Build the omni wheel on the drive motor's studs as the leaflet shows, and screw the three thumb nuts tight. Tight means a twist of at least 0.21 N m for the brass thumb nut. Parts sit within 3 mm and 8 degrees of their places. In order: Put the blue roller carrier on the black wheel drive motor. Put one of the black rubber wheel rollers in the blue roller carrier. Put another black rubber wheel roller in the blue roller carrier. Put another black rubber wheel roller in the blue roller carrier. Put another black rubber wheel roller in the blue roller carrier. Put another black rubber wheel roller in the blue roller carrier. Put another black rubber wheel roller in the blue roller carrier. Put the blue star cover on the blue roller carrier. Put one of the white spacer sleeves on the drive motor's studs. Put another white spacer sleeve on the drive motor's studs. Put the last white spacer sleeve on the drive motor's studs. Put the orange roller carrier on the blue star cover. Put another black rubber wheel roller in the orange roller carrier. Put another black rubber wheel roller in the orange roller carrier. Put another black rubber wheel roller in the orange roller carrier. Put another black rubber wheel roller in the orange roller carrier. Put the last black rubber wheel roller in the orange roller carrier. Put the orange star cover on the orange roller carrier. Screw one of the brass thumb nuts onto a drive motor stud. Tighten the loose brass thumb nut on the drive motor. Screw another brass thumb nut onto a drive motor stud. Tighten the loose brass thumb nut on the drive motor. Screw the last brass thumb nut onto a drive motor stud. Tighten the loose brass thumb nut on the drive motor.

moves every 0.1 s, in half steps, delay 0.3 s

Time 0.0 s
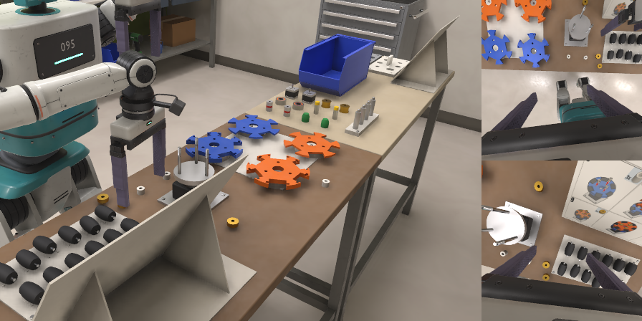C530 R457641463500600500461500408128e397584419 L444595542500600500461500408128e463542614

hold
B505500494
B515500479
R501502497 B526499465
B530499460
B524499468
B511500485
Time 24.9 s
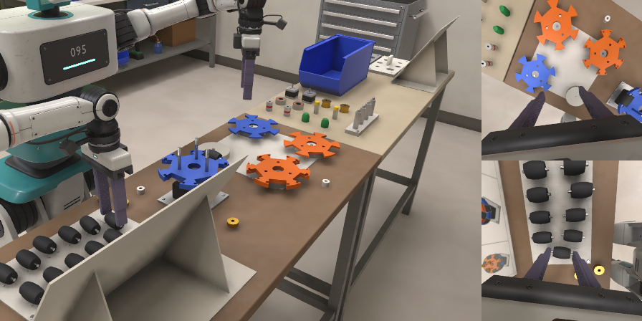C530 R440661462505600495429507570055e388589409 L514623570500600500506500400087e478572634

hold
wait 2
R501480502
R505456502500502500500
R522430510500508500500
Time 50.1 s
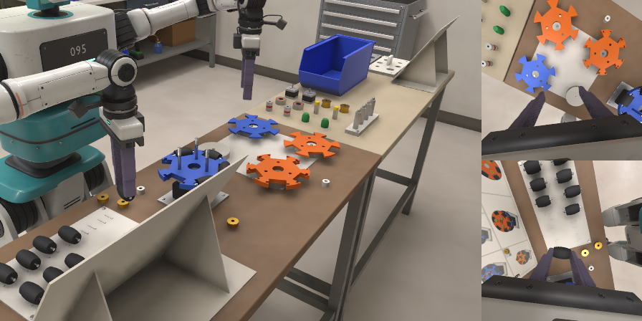C530 R449639463500600500450500586043e393580411 L514623570500600500506500400087e478572634

R540476587502544499500
R539492585502544499500
R530514570499536498500
R521530548499524498500
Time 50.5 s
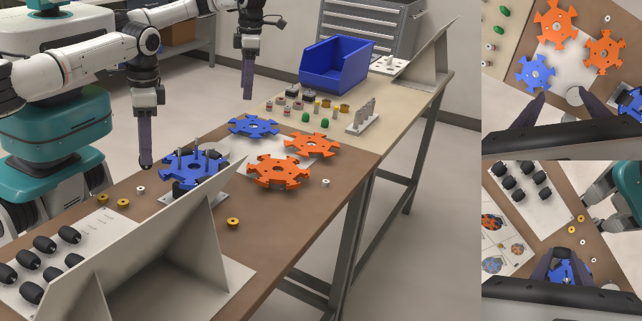C530 R458630482499600500480500598043e409572422 L514623570500600500506500400087e478572634

R511536526502514499500
R504534509
R500520500
hold
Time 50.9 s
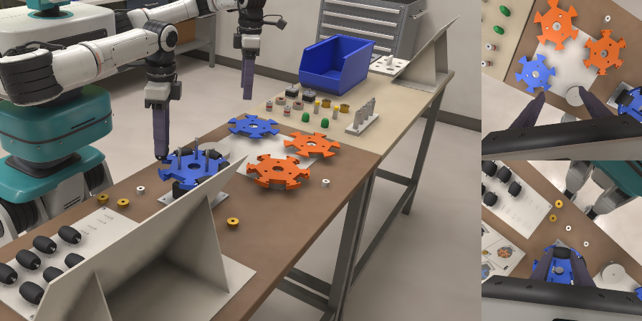C530 R464634495499600499504501600043e420570434 L514623570500600500506500400087e478572634

hold
hold
R500504500
R500510500
R500516500
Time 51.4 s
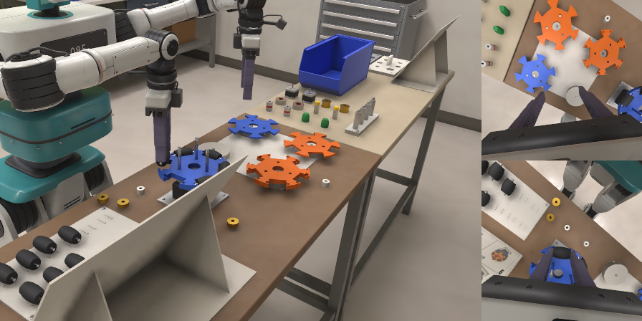C530 R464638496500600500505500600043e420573434 L514623570500600500506500400087e478572634

R501518502
R501518502
R500516500
hold
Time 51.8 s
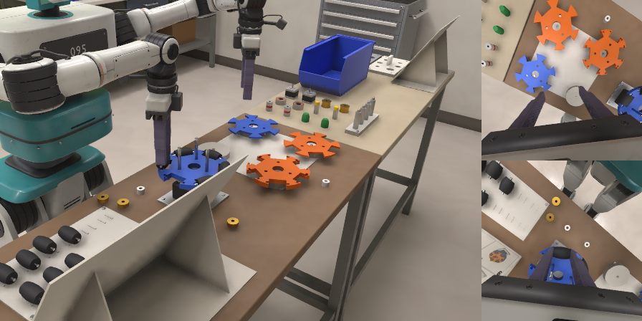C530 R464640496499600500505500600043e420574434 L514623570500600500506500400087e478572634

R499502498
R500500500
hold
R500500500500500500512
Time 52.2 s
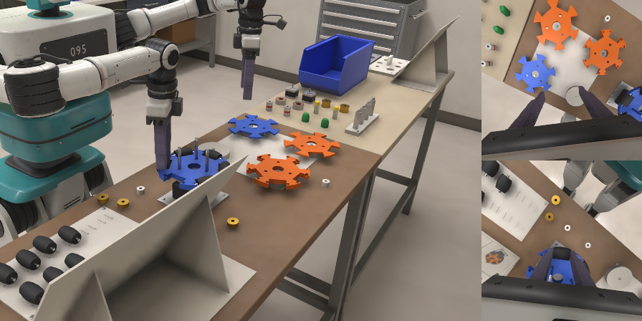C530 R464643496500600500505500600043e421575434 L514623570500600500506500400087e478572634

hold
hold
hold
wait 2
R500498500
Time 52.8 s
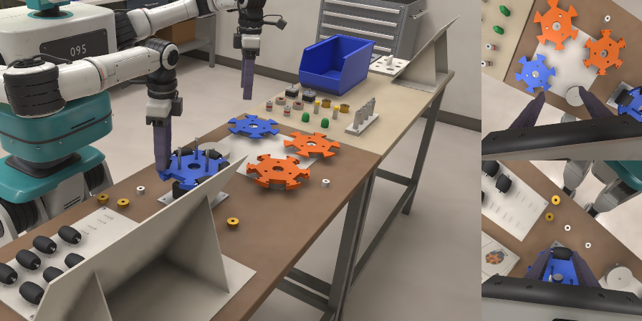C530 R464643496500600500505500600055e421575434 L514623570500600500506500400087e478572634

R500484500
R499472498500498500500
R487476484500490500500
R470488467500480500500
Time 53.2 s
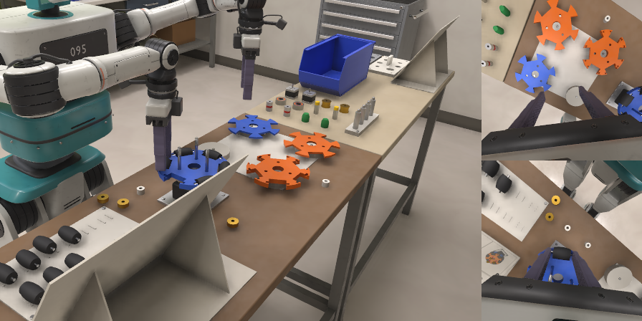C530 R464642496500600500505500600055e421575434 L514623570500600500506500400087e478572634

R453500448500468500500
R442510436500460500500
R435522430500456500500
R434530428500454500500
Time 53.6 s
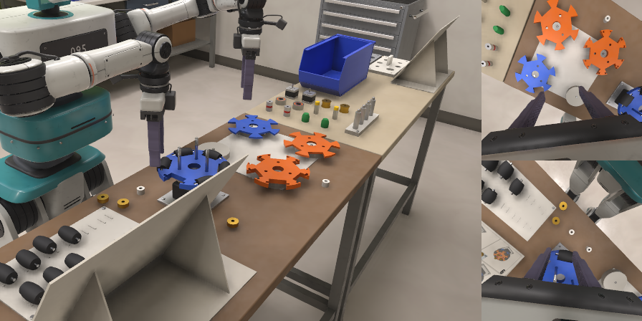C530 R459638491500600500494500600055e417573431 L514623570500600500506500400087e478572634

R433532427499454503500
R433530427499456503500
R434532428498456501500e405516456
R434532428498454501500
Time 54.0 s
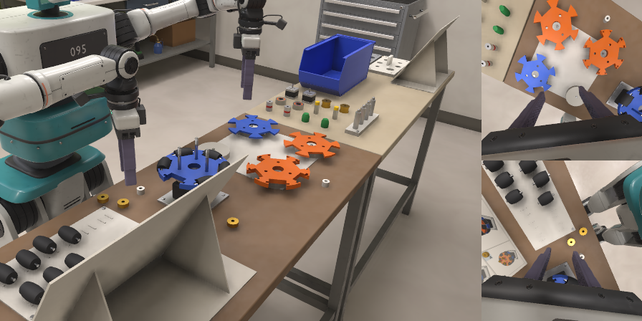C530 R445643475501600501460500592055e402578416 L514623570500600500506500400087e478572634

R434530428501454502500
R437530431501458502500
R450524445498466501500
R467516464498476501500
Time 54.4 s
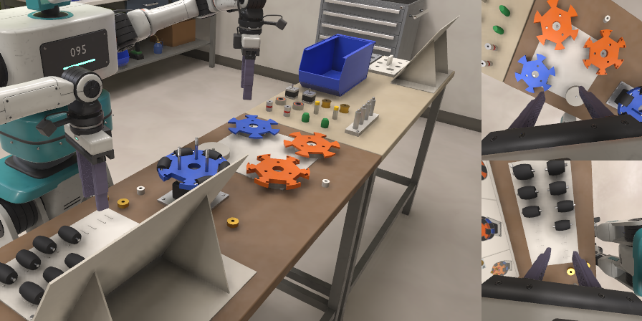C530 R430650459501600500431500572055e380583406 L514623570500600500506500400087e478572634

R484508483498488501500
R496502495
hold
hold
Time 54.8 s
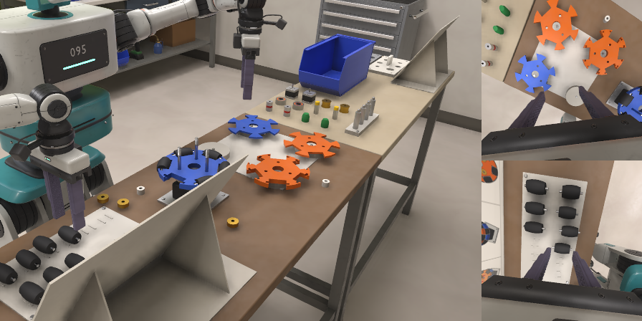C530 R420655448501600500416500555055e360586403 L514622570500600500506500400087e478572634

hold
R500512500
R500524500
R502528499
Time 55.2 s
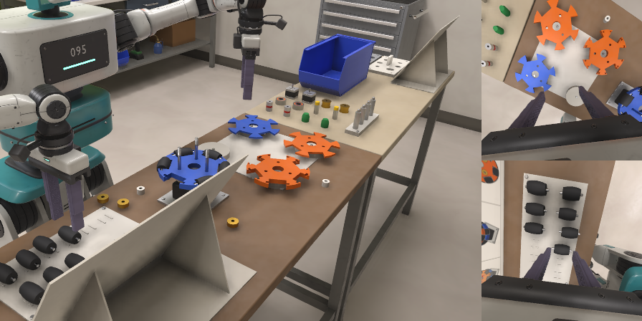C530 R420655448500600500416500555055e360587403 L514623570500600500506500400087e478572634

R502526499
R500516500
hold
hold
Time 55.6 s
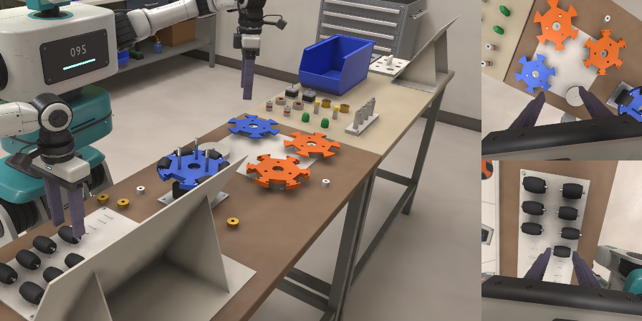C530 R420660448500600500416500555055e360588403 L514623570500600500506500400087e478572634

R500500500500500500479
hold
hold
hold
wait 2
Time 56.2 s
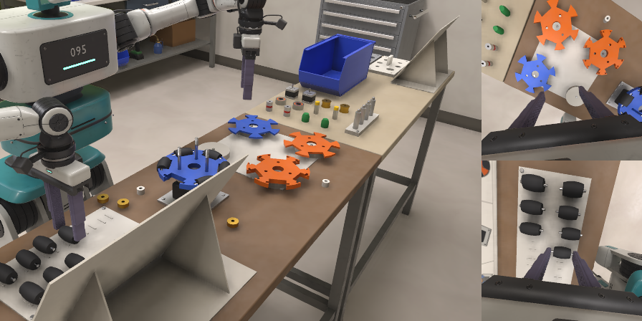C530 R420661448500600500416500555055e360589403 L514623570500600500506500400087e478572634

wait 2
R503482503
R512464508
R538454523e554476503 Le500498500
R563452536e584472507
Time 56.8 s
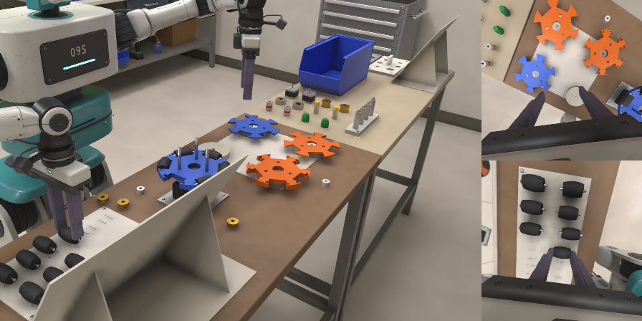C530 R420661448500600500416500555043e360589403 L514623570500600500506500400087e478572634

R576452543e596472515
R577452547
R580450548
R580450548
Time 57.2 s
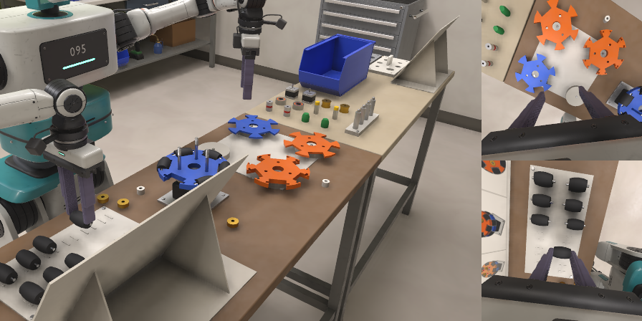C530 R428652452500600500416500555043e371584404 L514622570500600500506500400087e478572634

R580450548
R577452547
R580456548
R582468547
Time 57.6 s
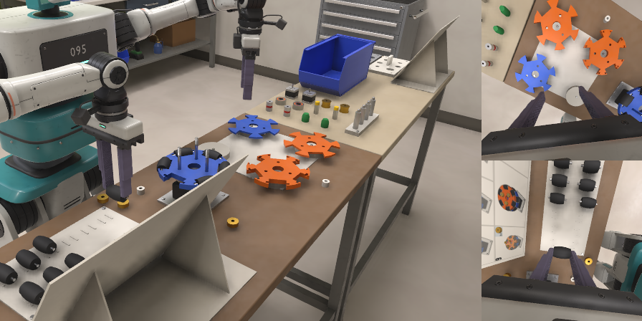C530 R446641463500600500416500555043e393579411 L514623570500600500506500400087e478572634

R574492544
R559514535
R535530520
R514534507
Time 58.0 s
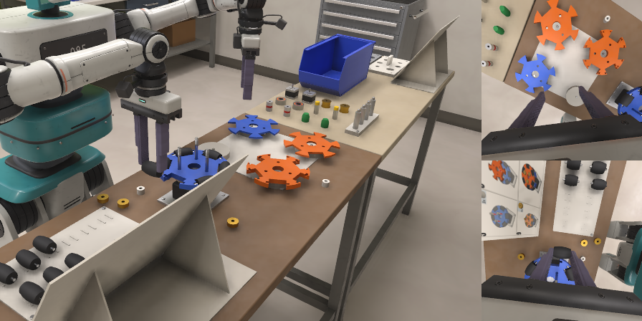C530 R464632474499600500416499555043e410574423 L514623570500600500506500400087e478572634

R503522501
hold
hold
R499506498
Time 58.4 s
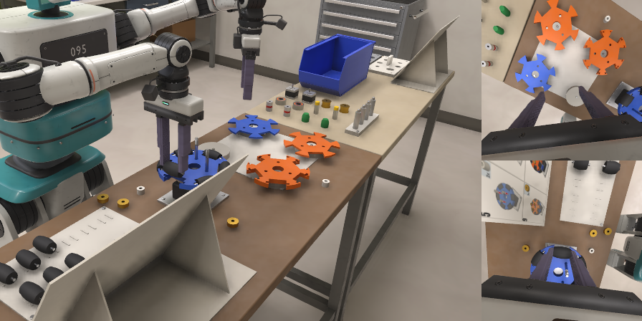C530 R472637479500600500416500555043e417576429 L514623570500600500506500400087e478572634

R499512498
R500516500
R500518500
R500518500
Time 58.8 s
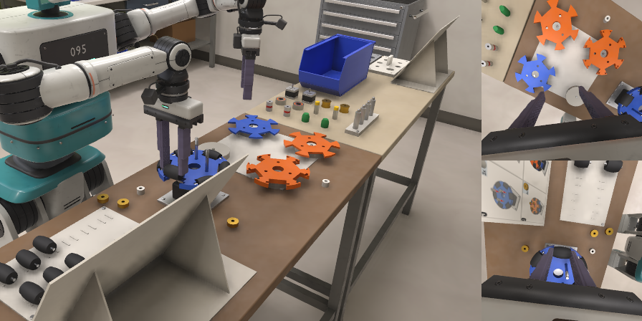C530 R472638479500600500416500555043e417577429 L514623570500600500506500400087e478572634

R500516500
hold
R500502500
hold
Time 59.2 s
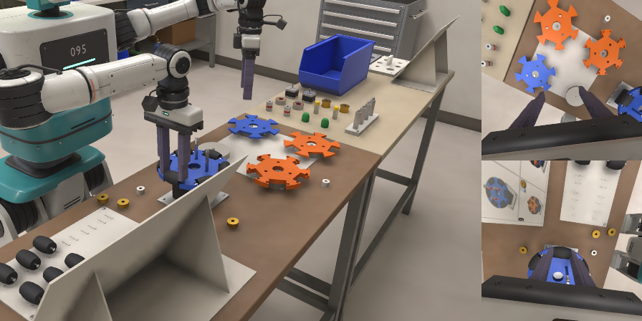C530 R472642479500600500416500555043e417578429 L514623570500600500506500400087e478572634

hold
R500500500500498500512
hold
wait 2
R499490498
